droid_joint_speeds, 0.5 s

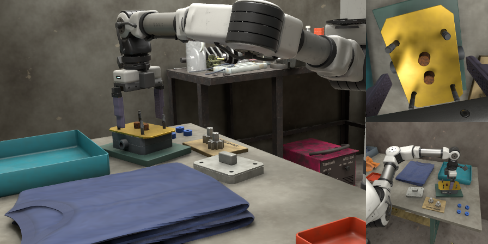R joints -43 107 86 100 73 90 -8, 739 -77 91, 0 0 -100, -76 -65 0, 110. Torso joints 583. Base. Camera 696 1056 328, -5 -97 -22, -100 6 -6

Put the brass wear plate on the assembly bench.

[0.00, -0.04, 0.05, 0.03, 0.04, -0.05, -0.01, 0.00, 0.000, 0.000, 0.000, 0.000]
